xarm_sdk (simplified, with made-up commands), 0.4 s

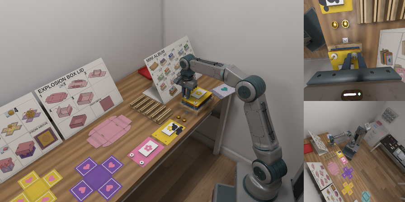R 496 -332 88, 0 0 -100, 90 -45 0, 19. Base. Camera 363 725 924, 24 -74 -63, -96 -27 -5
arm.set_servo_cartesian([496.4, -332.0, 87.9, -179.9, -0.1, 63.5])
arm.set_gripper_position(148)
base.move(0.0, 0.0, 0.0)

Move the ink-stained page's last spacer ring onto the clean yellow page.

arm.set_servo_cartesian([496.6, -332.1, 78.2, -180.1, -0.1, 63.5])
arm.set_gripper_position(118)
